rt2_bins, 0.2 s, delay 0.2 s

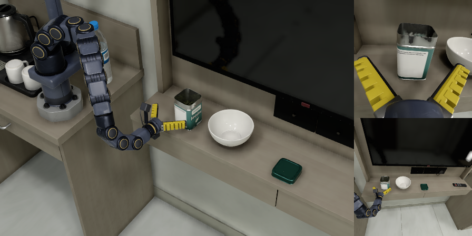R 426 110 86, 13 99 1, 99 -13 -1, 88. Camera 1220 -882 1226, -45 58 -67, 81 58 -4

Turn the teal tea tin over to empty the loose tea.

0 131 135 129 128 128 130 0
